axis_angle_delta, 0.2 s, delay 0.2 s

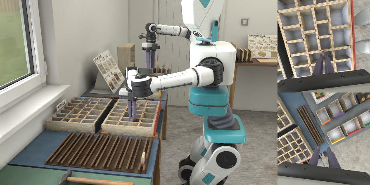R 400 -379 239, 0 0 -100, -58 -82 0, 30. L 434 81 54, 0 0 -100, -100 -2 0, 9. Base. Camera 151 1437 666, 17 -93 -32, -98 -18 0

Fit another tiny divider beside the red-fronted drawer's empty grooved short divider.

right position: 0.0 0.0 0.0
left position: 0.0 0.0 -1.8; rotation: -0.17 -0.98 0.08 0.2; gripper: 3.0
